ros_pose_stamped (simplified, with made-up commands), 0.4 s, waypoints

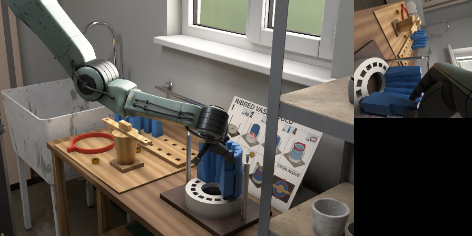R 402 -527 220, 62 -25 -74, 43 90 5, 10, tips 20 36 148, 21 75 150, 9 54 76, -13 52 67. Camera -701 -1155 814, 75 56 -35, 59 -80 0
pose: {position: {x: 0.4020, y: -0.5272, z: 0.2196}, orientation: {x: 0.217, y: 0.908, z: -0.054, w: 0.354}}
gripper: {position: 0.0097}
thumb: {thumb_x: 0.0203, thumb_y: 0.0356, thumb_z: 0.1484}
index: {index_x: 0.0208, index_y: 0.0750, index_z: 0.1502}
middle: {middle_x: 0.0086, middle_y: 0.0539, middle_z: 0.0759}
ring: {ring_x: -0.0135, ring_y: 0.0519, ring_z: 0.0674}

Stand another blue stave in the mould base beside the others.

pose: {position: {x: 0.4052, y: -0.5285, z: 0.2144}, orientation: {x: 0.199, y: 0.911, z: -0.063, w: 0.356}}
gripper: {position: 0.0000}
thumb: {thumb_x: 0.0221, thumb_y: 0.0555, thumb_z: 0.1424}
index: {index_x: 0.0239, index_y: 0.0552, index_z: 0.1435}
middle: {middle_x: 0.0086, middle_y: 0.0539, middle_z: 0.0758}
ring: {ring_x: -0.0135, ring_y: 0.0520, ring_z: 0.0674}
